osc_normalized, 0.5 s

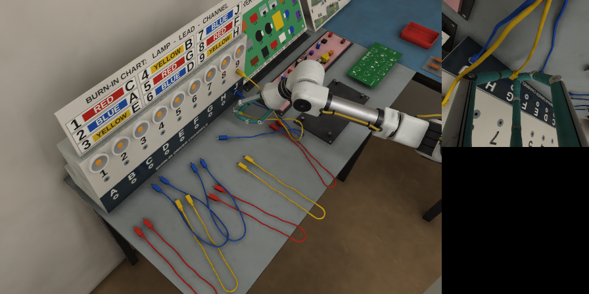R 647 -407 63, 62 16 -77, -24 97 1, 7, tips 0 -13 198, 3 7 196, -6 7 197. Base. Camera 266 264 957, 32 -48 -82, -82 -57 1

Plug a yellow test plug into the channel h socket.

[0.165, -0.033, -0.042, -0.004, 0.041, -0.425, 0.90, 0.000, 0.000, 0.000, 0.000, 0.000, 0.000, 0.000, 0.000, 0.000, 0.000, 0.000, 0.000]
